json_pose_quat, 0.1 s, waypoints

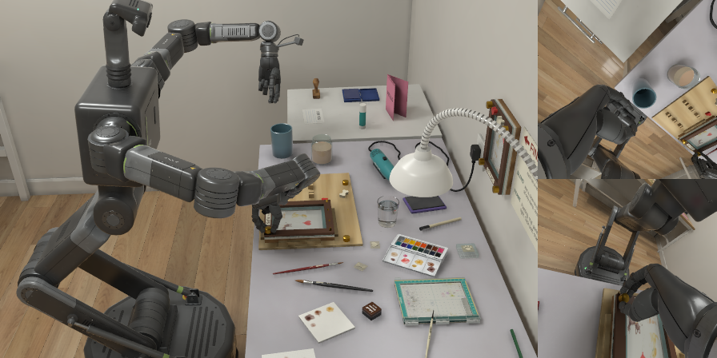R 413 -153 54, 0 0 -100, -93 36 0, 12, tips 13 32 124, 24 59 125, 6 59 125, -10 43 56, -22 41 51. L 421 401 201, -9 -88 -47, -5 -46 88, 23, tips 15 -27 124, 24 -66 125, 6 -66 125, -10 -40 66, -21 -39 59. Base. Camera 513 -1607 1117, -5 85 -53, 100 3 -5
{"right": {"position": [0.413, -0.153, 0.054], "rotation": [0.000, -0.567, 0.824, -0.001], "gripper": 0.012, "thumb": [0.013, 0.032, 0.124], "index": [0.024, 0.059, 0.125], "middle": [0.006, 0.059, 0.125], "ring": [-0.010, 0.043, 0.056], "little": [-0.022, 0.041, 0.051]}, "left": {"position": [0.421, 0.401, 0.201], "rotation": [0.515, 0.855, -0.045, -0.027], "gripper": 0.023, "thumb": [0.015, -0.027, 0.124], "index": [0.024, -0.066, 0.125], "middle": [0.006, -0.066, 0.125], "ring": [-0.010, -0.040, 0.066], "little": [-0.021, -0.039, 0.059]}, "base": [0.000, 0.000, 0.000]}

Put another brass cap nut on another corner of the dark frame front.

{"right": {"rotation": [-0.001, -0.436, 0.900, -0.001], "gripper": 0.000, "thumb": [0.015, 0.044, 0.120], "index": [0.023, 0.054, 0.123], "middle": [0.006, 0.052, 0.122], "little": [-0.021, 0.040, 0.053]}, "left": {"position": [0.421, 0.402, 0.201], "rotation": [0.515, 0.856, -0.042, -0.025], "gripper": 0.024, "ring": [-0.010, -0.040, 0.065], "little": [-0.022, -0.039, 0.059]}, "base": [0.000, 0.000, -0.001]}
